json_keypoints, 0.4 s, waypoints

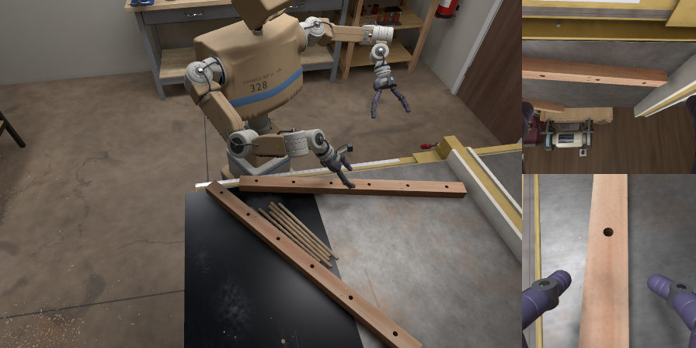R 565 -4 80, 44 50 -74, 75 -66 0, 65, tips 0 -41 146, 0 41 147. L 479 304 167, 69 -32 -64, 42 91 0, 126, tips 0 75 146, 0 -74 147. Base. Camera 990 -732 987, -53 40 -75, 62 79 -2
{"right": {"points": [512.2, -64.0, 168.7, 533.4, 24.5, 79.7, 597.2, -31.7, 79.6], "thumb": [0.0, -40.6, 145.7], "index": [0.0, 41.0, 146.5]}, "left": {"points": [395.7, 342.4, 244.3, 509.5, 370.3, 166.9, 448.5, 237.5, 167.3], "thumb": [0.0, 74.5, 146.0], "index": [0.0, -74.0, 146.6]}, "base": [0.0, 0.0, 0.000]}

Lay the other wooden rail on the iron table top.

{"right": {"points": [512.9, -63.7, 177.4, 534.2, 24.6, 88.3, 597.6, -31.3, 88.1], "thumb": [0.0, -41.2, 146.1], "index": [0.0, 41.1, 146.9]}, "left": {"points": [395.6, 342.4, 244.4, 509.5, 370.3, 167.0, 448.5, 237.6, 167.3], "index": [0.0, -74.1, 146.5]}, "base": [0.0, 0.1, 0.000]}
